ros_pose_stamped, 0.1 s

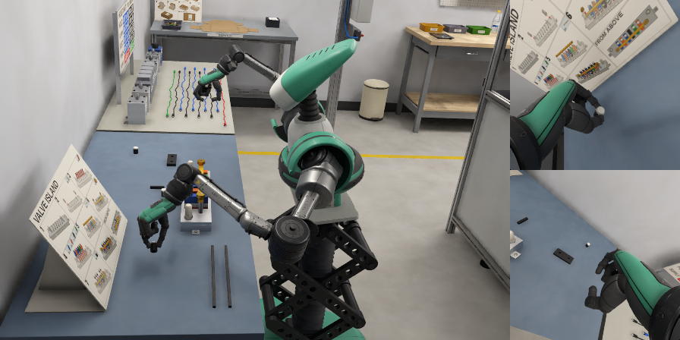R 380 -418 224, 0 2 -100, 100 0 0, 16, tips 17 25 106, 17 68 108, 7 44 74, -10 40 66, -21 39 59. L 535 333 60, -4 26 -96, -99 -15 0, 5, tips 17 -32 124, 20 -59 126, 6 -45 62, -10 -43 56, -22 -42 51. Base. Camera 421 1564 897, -11 -89 -44, -99 9 7
right_pose: {position: {x: 0.3797, y: -0.4184, z: 0.2238}, orientation: {x: -0.708, y: -0.706, z: -0.007, w: 0.005}}
right_gripper: {position: 0.0158}
right_thumb: {thumb_x: 0.0172, thumb_y: 0.0252, thumb_z: 0.1063}
right_index: {index_x: 0.0174, index_y: 0.0682, index_z: 0.1079}
right_middle: {middle_x: 0.0066, middle_y: 0.0437, middle_z: 0.0736}
right_ring: {ring_x: -0.0097, ring_y: 0.0400, ring_z: 0.0662}
right_little: {little_x: -0.0215, little_y: 0.0394, little_z: 0.0593}
left_pose: {position: {x: 0.5354, y: 0.3331, z: 0.0604}, orientation: {x: -0.751, y: 0.647, z: 0.102, w: 0.085}}
left_gripper: {position: 0.0052}
left_thumb: {thumb_x: 0.0167, thumb_y: -0.0316, thumb_z: 0.1242}
left_index: {index_x: 0.0196, index_y: -0.0586, index_z: 0.1261}
left_middle: {middle_x: 0.0061, middle_y: -0.0450, middle_z: 0.0623}
left_ring: {ring_x: -0.0099, ring_y: -0.0432, ring_z: 0.0557}
left_little: {little_x: -0.0217, little_y: -0.0416, little_z: 0.0509}
base: {forward: 0.0000, left: 0.0000, turn_left: 0.000}

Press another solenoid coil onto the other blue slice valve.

right_pose: {position: {x: 0.3796, y: -0.4184, z: 0.2241}, orientation: {x: -0.708, y: -0.706, z: -0.007, w: 0.004}}
right_gripper: {position: 0.0159}
right_thumb: {thumb_x: 0.0172, thumb_y: 0.0252, thumb_z: 0.1062}
right_middle: {middle_x: 0.0066, middle_y: 0.0437, middle_z: 0.0733}
right_ring: {ring_x: -0.0098, ring_y: 0.0399, ring_z: 0.0655}
right_little: {little_x: -0.0210, little_y: 0.0395, little_z: 0.0594}
left_pose: {position: {x: 0.5351, y: 0.3347, z: 0.0570}, orientation: {x: -0.758, y: 0.651, z: 0.035, w: 0.027}}
left_gripper: {position: 0.0000}
left_thumb: {thumb_x: 0.0191, thumb_y: -0.0516, thumb_z: 0.1178}
left_index: {index_x: 0.0196, index_y: -0.0376, index_z: 0.1173}
left_middle: {middle_x: 0.0061, middle_y: -0.0450, middle_z: 0.0622}
left_ring: {ring_x: -0.0100, ring_y: -0.0426, ring_z: 0.0558}
left_little: {little_x: -0.0212, little_y: -0.0412, little_z: 0.0512}
